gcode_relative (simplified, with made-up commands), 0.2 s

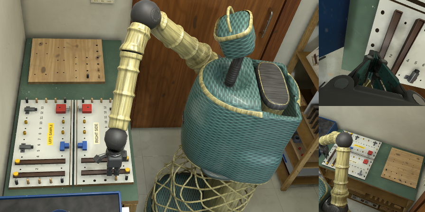R 493 274 71, 0 -1 -100, 15 -99 1, 0. Base. Camera 479 1203 1472, -9 -69 -72, -99 -1 14

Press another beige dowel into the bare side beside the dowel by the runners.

G91 G1 X6.9 Y-32.5 Z11.9 A0.0 B0.0 C0.0 S28.7
